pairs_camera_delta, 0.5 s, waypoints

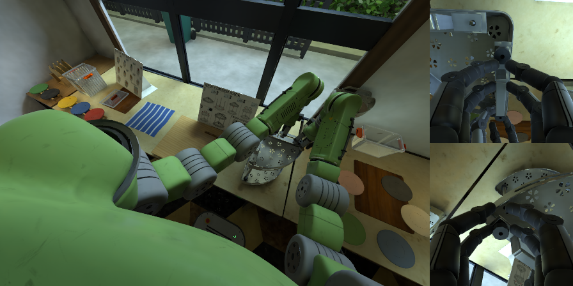R 421 10 686, 1 53 85, -95 28 -16, 12, tips 18 -14 146, 18 13 145, -18 20 147, -18 -20 147. L 315 -57 703, 0 53 85, 42 -77 48, 6, tips 18 12 145, 18 -11 144, -18 -14 146, -18 14 147. Base. Camera 905, 0 -53 -85

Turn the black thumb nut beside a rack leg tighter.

R: position x=-1 y=-1 z=+1 rotation rx=+0.0 ry=-0.2 rz=-0.1 grip=+19 thumb thumb_x=+0 thumb_y=-9 thumb_z=+1 index index_x=+0 index_y=+10 index_z=+2 middle middle_x=+0 middle_y=+4 middle_z=-1 ring ring_x=+0 ring_y=-3 ring_z=+0 | L: position x=+0 y=+1 z=+0 rotation rx=-0.1 ry=-0.2 rz=-0.3 grip=-6 thumb thumb_x=+0 thumb_y=-10 thumb_z=-5 index index_x=+0 index_y=+13 index_z=-7 middle middle_x=+0 middle_y=+22 middle_z=-11 ring ring_x=+0 ring_y=-24 ring_z=-12 | base forward=+0 left=-1 turn_left=+0.0
